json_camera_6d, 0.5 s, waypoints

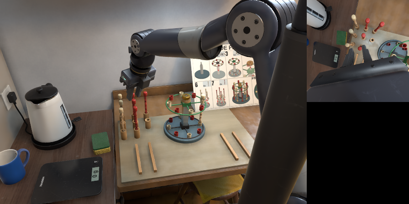R -70 -25 832, -21 64 74, 76 -36 54, 27. Base. Camera 623, -2 -85 -53
{"arm": {"position": [-0.070, -0.025, 0.832], "rotation": [-0.609, -0.676, 0.415, 0.764, -0.360, 0.536], "gripper": 0.027}, "base": [0.000, 0.000, 0.000]}

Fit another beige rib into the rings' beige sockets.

{"arm": {"position": [-0.117, -0.002, 0.837], "rotation": [-0.679, -0.631, 0.375, 0.698, -0.396, 0.596], "gripper": 0.027}, "base": [0.000, 0.000, 0.000]}
